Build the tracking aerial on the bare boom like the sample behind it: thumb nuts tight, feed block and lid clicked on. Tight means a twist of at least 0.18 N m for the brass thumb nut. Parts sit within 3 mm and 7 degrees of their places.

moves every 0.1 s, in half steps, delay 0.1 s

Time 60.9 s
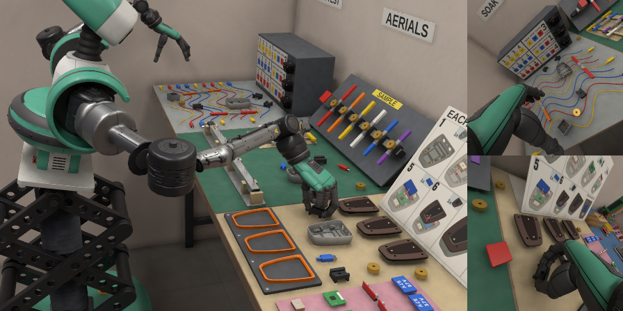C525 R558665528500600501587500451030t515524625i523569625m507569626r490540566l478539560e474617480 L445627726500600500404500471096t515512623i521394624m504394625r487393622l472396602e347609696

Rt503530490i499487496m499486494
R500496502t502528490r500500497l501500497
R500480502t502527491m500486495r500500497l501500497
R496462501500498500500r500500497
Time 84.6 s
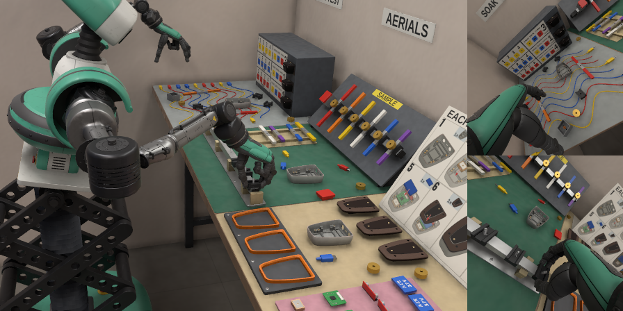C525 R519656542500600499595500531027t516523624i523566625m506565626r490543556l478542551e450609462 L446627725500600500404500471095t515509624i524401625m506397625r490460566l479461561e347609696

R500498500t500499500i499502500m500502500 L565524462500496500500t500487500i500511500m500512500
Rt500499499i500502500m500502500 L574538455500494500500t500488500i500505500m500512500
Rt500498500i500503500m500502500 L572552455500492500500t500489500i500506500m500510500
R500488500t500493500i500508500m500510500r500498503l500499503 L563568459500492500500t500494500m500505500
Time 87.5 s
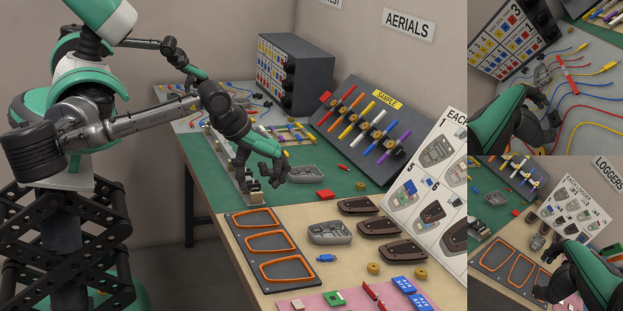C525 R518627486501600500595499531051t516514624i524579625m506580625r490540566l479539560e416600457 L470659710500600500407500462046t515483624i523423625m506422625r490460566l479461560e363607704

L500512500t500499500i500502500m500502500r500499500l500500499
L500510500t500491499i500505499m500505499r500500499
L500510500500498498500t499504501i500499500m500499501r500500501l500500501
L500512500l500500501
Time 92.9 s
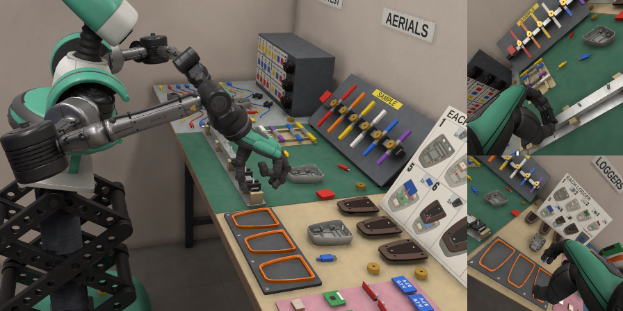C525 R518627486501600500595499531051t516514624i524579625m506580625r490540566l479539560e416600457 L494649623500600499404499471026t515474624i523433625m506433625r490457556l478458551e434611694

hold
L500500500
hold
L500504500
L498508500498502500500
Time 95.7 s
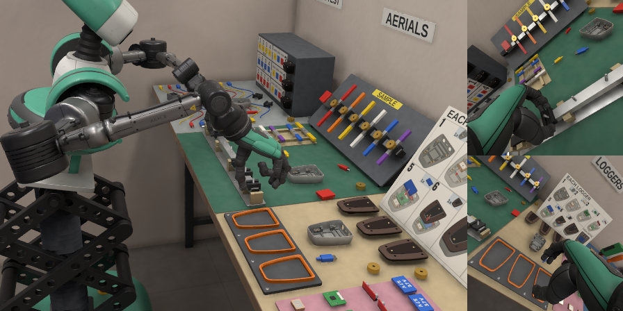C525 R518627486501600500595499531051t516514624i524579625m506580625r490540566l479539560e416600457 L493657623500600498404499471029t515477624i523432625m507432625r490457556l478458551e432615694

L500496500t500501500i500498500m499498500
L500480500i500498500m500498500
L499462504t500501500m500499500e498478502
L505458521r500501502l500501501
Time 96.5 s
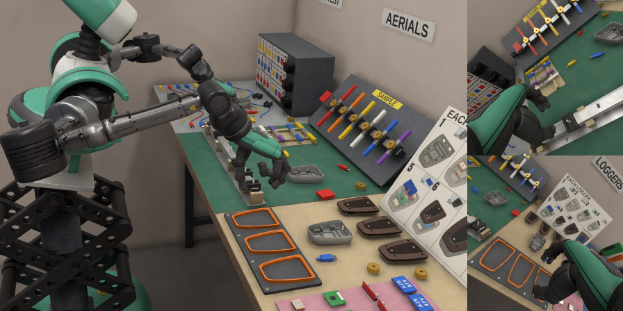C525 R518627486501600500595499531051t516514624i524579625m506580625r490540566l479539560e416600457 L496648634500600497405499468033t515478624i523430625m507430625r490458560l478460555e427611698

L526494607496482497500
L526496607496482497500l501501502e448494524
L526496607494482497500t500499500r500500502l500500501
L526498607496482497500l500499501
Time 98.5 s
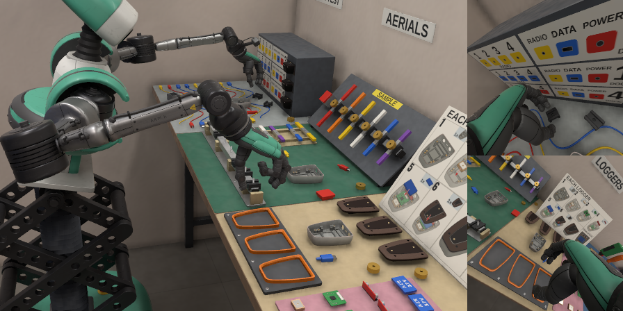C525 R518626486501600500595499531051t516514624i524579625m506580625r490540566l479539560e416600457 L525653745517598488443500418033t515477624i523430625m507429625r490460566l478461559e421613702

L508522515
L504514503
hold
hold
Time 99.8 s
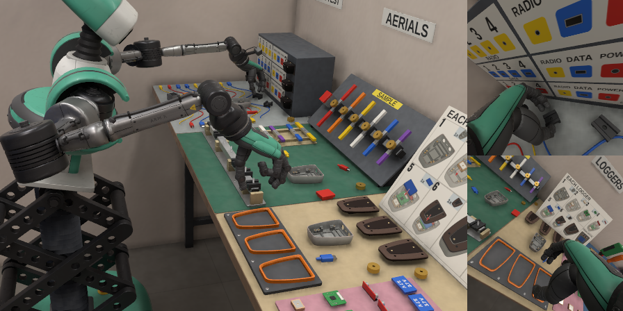C525 R518627486501600500595499531051t516514624i524579625m506580625r490540566l479539560e416600457 L528663748518598488443500418033t515477624i523430625m507429625r490460566l478461559e427616698

L502510498
L500504500
hold
hold
hold
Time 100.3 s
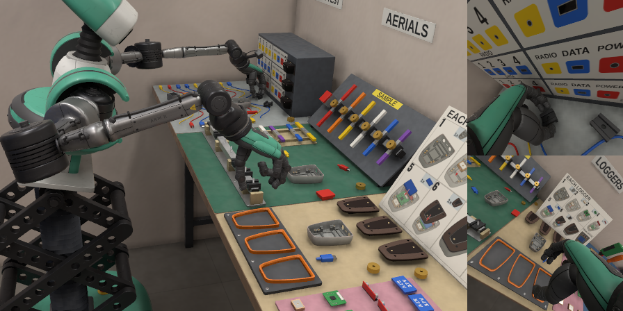C525 R518627486501600500595499531051t516514624i524579625m506580625r490540566l479539560e416600457 L528665748518598488443500418033t515477624i523430625m507429625r490460566l478461559e428617697

Lt500496500i500505500m500505500
hold
Lt500496500i500505500m500505500
Lt500496500i500505500m500505500
Lt500501500i500505500m500505500
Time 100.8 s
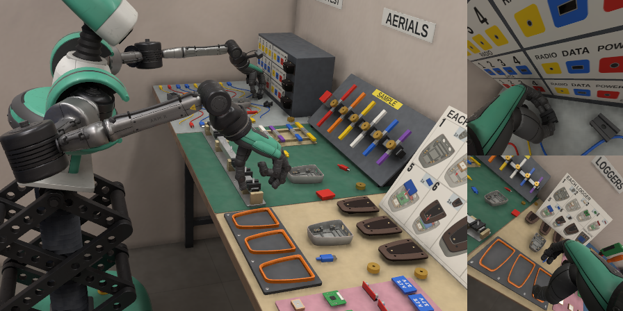C525 R518627486501600500595499531051t516514624i524579625m506580625r490540566l479539560e416600457 L528665748518598488443500418024t515474624i523434625m507434625r490460566l478461559e428617697

Lt500499500i500501500m500501500
Lt501488497i500504498m499504498r500500499l501500499
Lt502476493i499508497m499507496r500500497l501500497
Lt503471489i498513495m499512494
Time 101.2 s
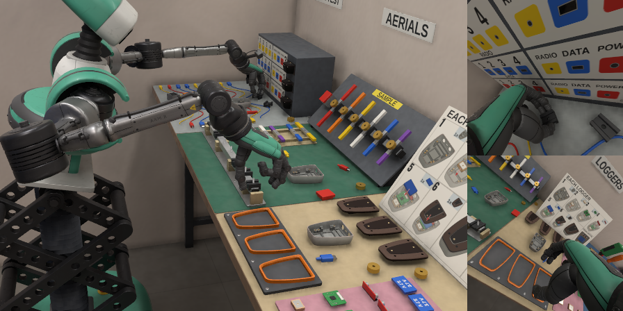C525 R518627486501600500595499531051t516514624i524579625m506580625r490540566l479539560e416600457 L528665748518598488443500418022t515473624i524436625m506436625r490460565l479461559e428617697

Lt503473490r500500497l501500497
L498488500i498515495m500513494r500500497
L496472501m500513495l500500498
L492458487500504500500r500500497l500500498
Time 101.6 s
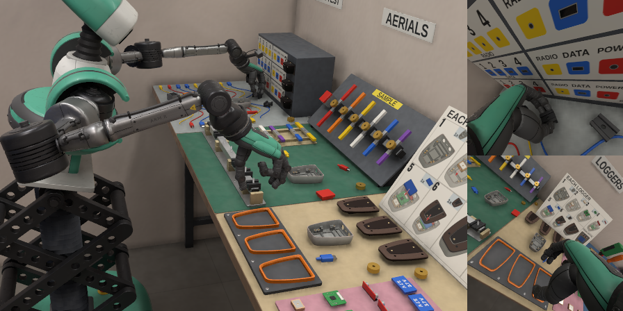C525 R518627486501600500595499531051t516514624i524579625m506580625r490540566l479539560e416600457 L528663748518598488443500418020t515471624i524436625m506436625r490460561l479461555e428617698

L490456458500508500500
L489460427500520500500r500499497l500499498
L487468405500536500500e447492526
L484476394500546502500e448490522
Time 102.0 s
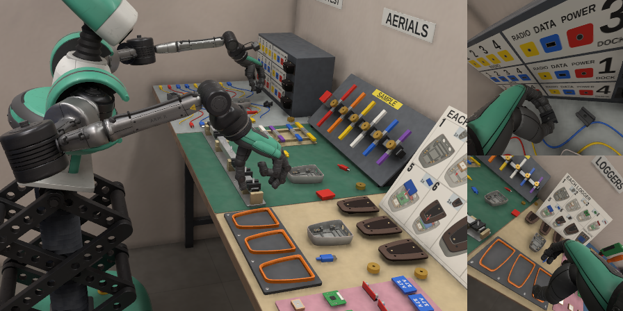C525 R518627486501600500595499531051t516514624i524579625m506580625r490540566l479539560e416600457 L526655737517598487435501424020t515471624i524436625m507436625r490459558l479460553e421615702

L483480390498550502500r499499498l500499499
L483484388498550502500t501476491i499506498m499518492
L485486388498550500500t497481493i500502500m499522491r500499499l500499499
L485488388498552500500
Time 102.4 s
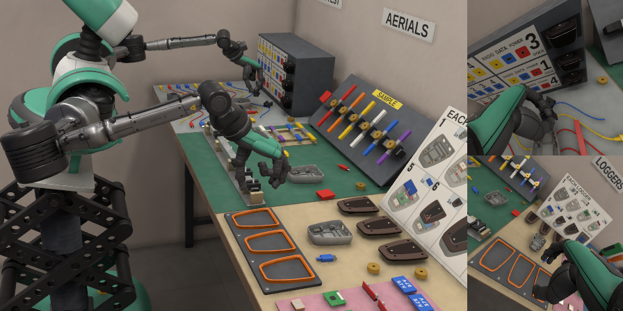C525 R518627486501600500595499531051t516514624i524579625m506580625r490540566l479539560e416600457 L522650713511598482413501451009t520465622i522449621m506432626r490458557l478459552e411614705

L485488386498552500500t496481493r500498499
L485490386498550502500
L485492386498550502500
L485492386498550500500t495480492m499520491e513498496
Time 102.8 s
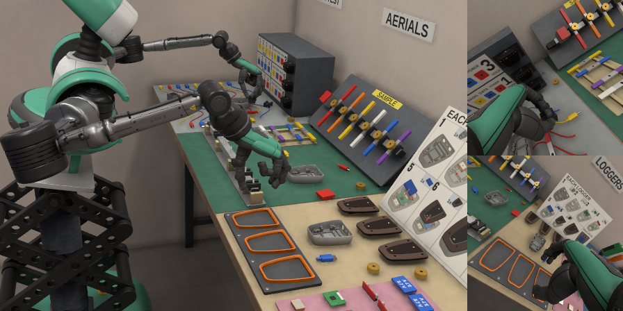C525 R518627486501600500595499531051t516514624i524579625m506580625r490540566l479539560e416600457 L518648690503598479401500486009t519466623i522451621m506433626r490457556l478458551e409615706

L485492386498550500500
L485492386500550500500
L485494386500550500500
L485494388498550502500t495481493
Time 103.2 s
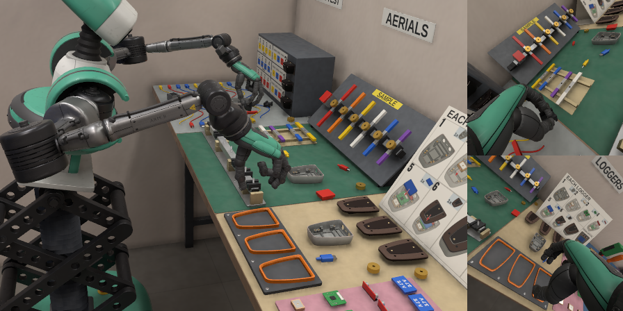C525 R518627486501600500595499531051t516514624i524579625m506580625r490540566l479539560e416600457 L515647666496598480402501522009t518466623i522451621m506433626r490457556l478458551e413615705

L485494388498550502500
L483496388500550500500e548502477
L483496386500550500500e551500473
L485496386498548500500e556504466
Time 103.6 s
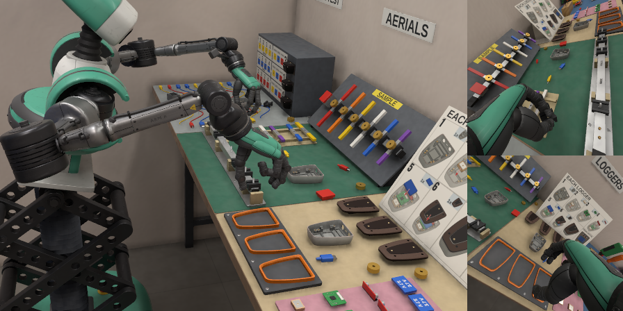C525 R518627486501600500595499531051t516514624i524579625m506580625r490540566l479539560e416600457 L511646642489598483417500556009t517467623i522451621m506433626r490457556l478458551e422617701

L485496386498548500500e561508459
L483498388500548500500e564506453
L483498388500548500500e565504445
L485498388500548500500e564504439
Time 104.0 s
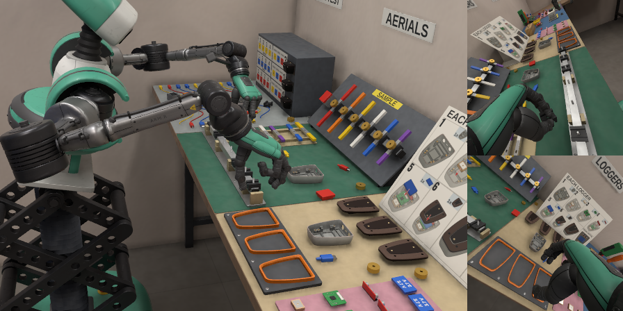C525 R518627486501600500595499531051t516514624i524579625m506580625r490540566l479539560e416600457 L507645618483598488442500582009t516467623i522451621m506433626r490457556l478458551e435618692

L485500390500546500500e561502433
L485504401500536500500t496480492e550502437
L487502417498520500500e536500451
L491508444498508500500
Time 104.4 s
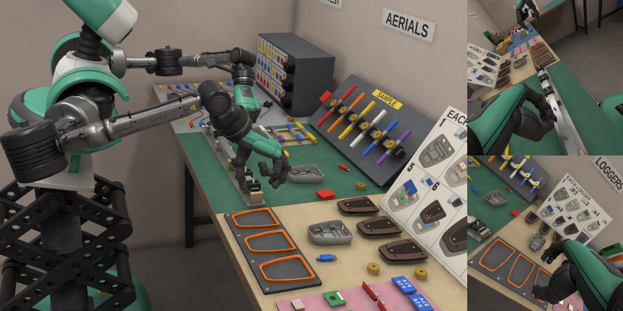C525 R518627486501600500595499531051t516514624i524579625m506580625r490540566l479539560e416600457 L504646596480598493469500595010t516467623i522451621m506433626r490457556l478458551e448618679

L494514473
L499514494
hold
hold
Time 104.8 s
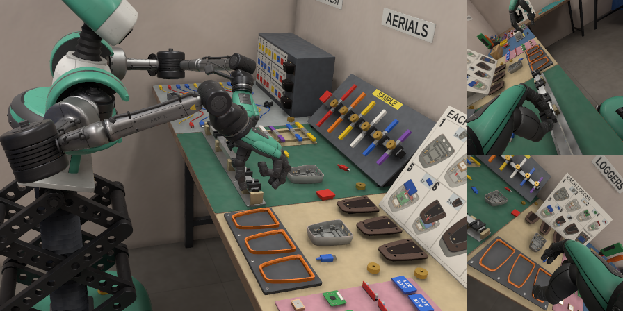C525 R518627486501600500595499531051t516514624i524579625m506580625r490540566l479539560e416600457 L503648590480598493471501596010t515467623i522451621m506433626r490457556l478458551e450619675

hold
L500500502490504511500
L501502506481506519500
L503504507476508523500t497480493m499521490
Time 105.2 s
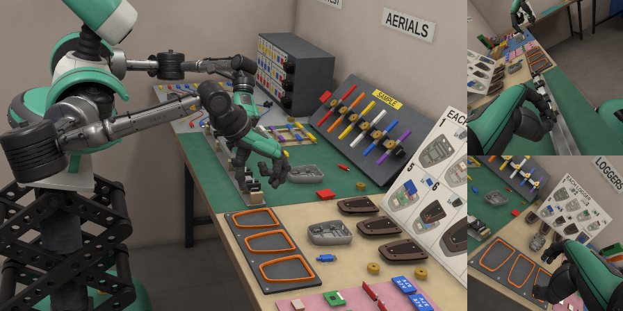C525 R518627486501600500595499531051t516514624i524579625m506580625r490540566l479539560e416600457 L503648590475596489472504596010t515467623i522451621m506433626r490457556l478458551e450620674

L503502507476508523500
L501502504476508525500
L501502504478508523500
L502502502486504514500
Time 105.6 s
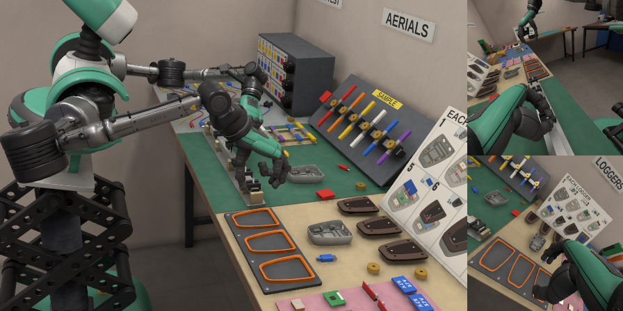C525 R518627486501600500595499531051t516514624i524579625m506580625r490540566l479539560e416600457 L503649591458587474476517596010t515467624i522451621m504434626r490457556l478458551e451626671

hold
hold
hold
hold
Lt496480492m501521490
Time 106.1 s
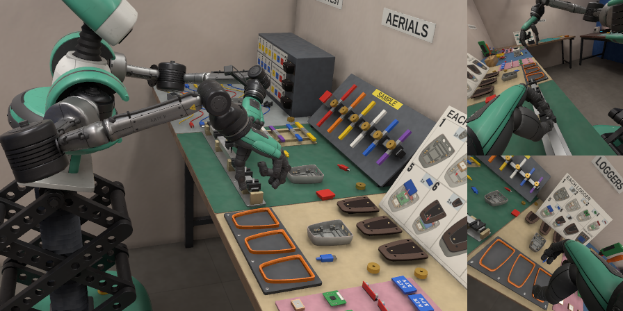C525 R518627486501600500595499531051t516514624i524579625m506580625r490540566l479539560e416600457 L503649591455584471476520595010t515467624i522451621m504434626r490457556l478458551e451628670

L500500502502504500500
hold
L498502500500504500500
hold
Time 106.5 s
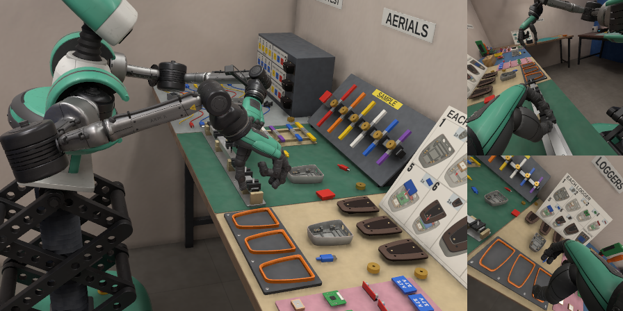C525 R518627486501600500595499531051t516514624i524579625m506580625r490540566l479539560e416600457 L503649592454585473478519596011t512468624i522451621m506434626r490457556l478458551e451628669

L500504500t500479492m499520490
L500504500
L500508500
L500508500
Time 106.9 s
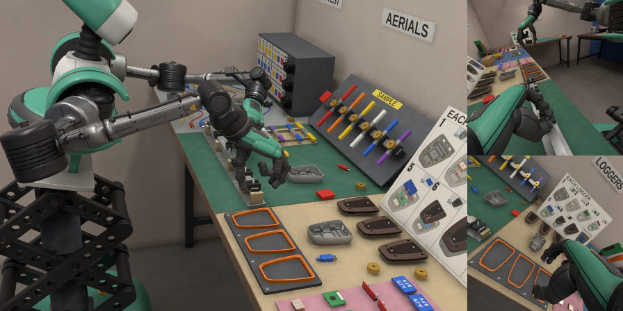C525 R518627486501600500595499531051t516514624i524579625m506580625r490540566l479539560e416600457 L503650592454584473479519596011t512469624i522451621m507434626r490457556l478458551e452628668

L500510500
L500510500t502478492
L500510502
L498508502
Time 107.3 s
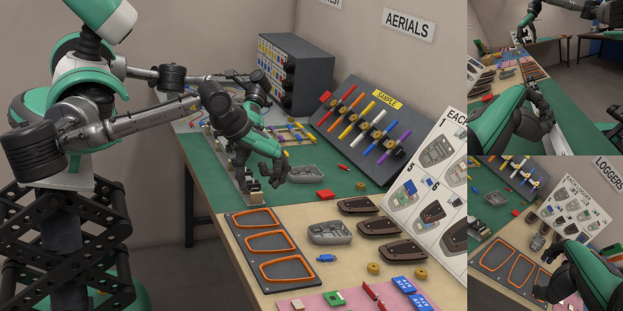C525 R518627486501600500595499531051t516514624i524579625m506580625r490540566l479539560e416600457 L503652592454584473479519596011t513469624i522451621m507434626r490457556l478458551e451629668

L498508500
L500510500
L500508500
L500500500
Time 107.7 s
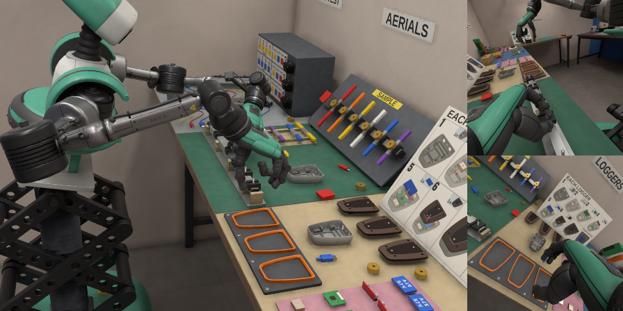C525 R518626486501600500595499531051t516514624i524579625m506580625r490540566l479539560e416600457 L503653592454584473479519596010t513468624i522452621m507434626r490457556l478458551e451630668

hold
hold
hold
Lt502478493m498521490
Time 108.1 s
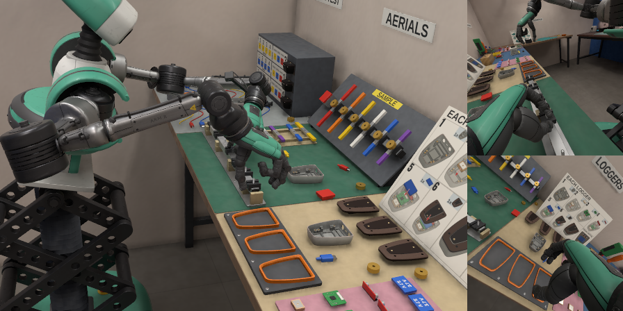C525 R518627486501600500595499531051t516514624i524579625m506580625r490540566l479539560e416600457 L503653592454584473479519596010t513468624i522452621m507434626r490457556l478458551e451630668

hold
hold
L500502500500496500500
L500504500500488500500t498480492m501521489
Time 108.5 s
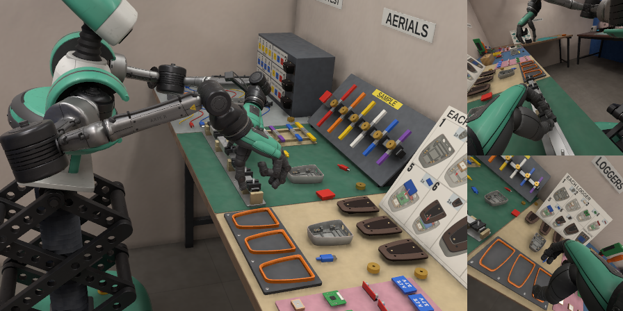C525 R518627486501600500595499531051t516514624i524579625m506580625r490540566l479539560e416600457 L503653592454585473479519596009t516467624i522452621m505434625r490457556l478458551e451630668

L500506500500488500500
L500508500
L500510500
hold
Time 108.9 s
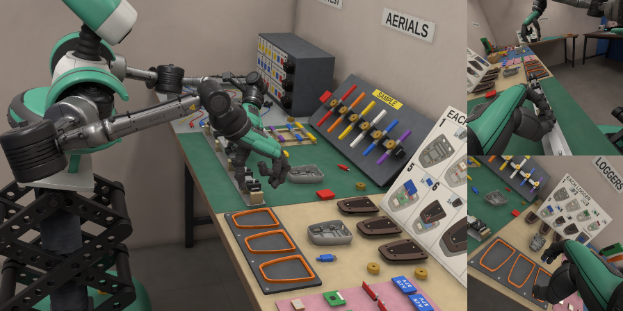C525 R518626486501600500595499531051t516514624i524579625m506580625r490540566l479539560e416600457 L503654591456584470473520594010t514468624i522453620m508434625r490457556l478458551e449631671

L502500500t500478492i500497501m497520491
hold
hold
hold
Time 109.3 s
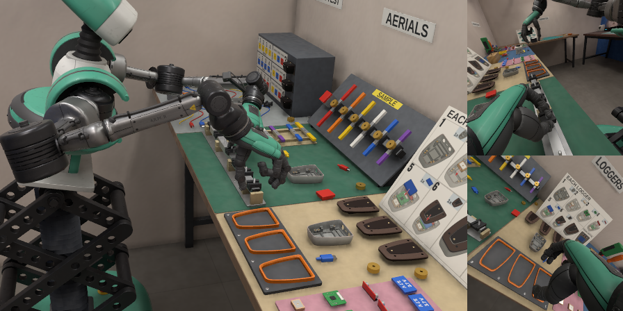C525 R518627486501600500595499531051t516514624i524579625m506580625r490540566l479539560e416600457 L503653592456584470473519594010t514468624i521452620m506434625r490457556l478458551e449631671

hold
hold
hold
L500504500500502500500
L502506498500504500500
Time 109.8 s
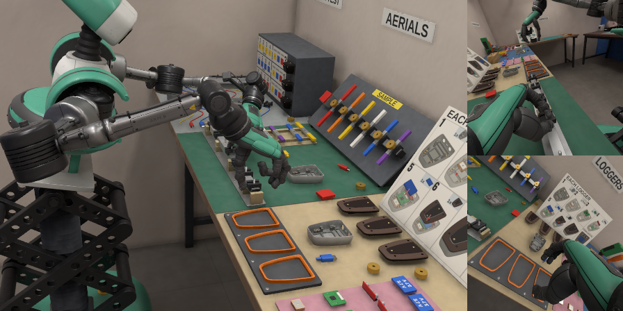C525 R518626486501600500595499531051t516514624i524579625m506580625r490540566l479539560e416600457 L503653592456584470473519594010t514468624i521452620m506434625r490457556l478458551e449631670

L502508498
L502510500
Lt501478492m500521490
L502500500
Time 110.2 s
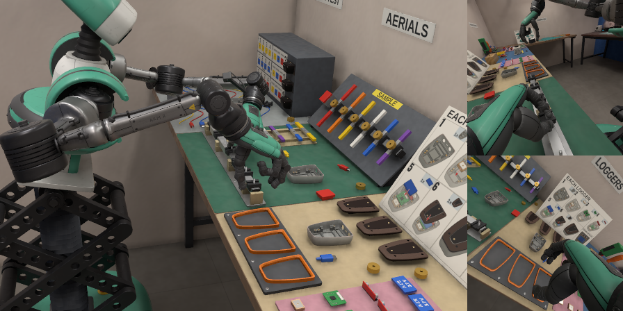C525 R518626486501600500595499531051t516514624i524579625m506580625r490540566l479539560e416600457 L503654592455585470475520595009t514468624i521453620m506434625r490457556l478458551e450631670

hold
hold
hold
hold
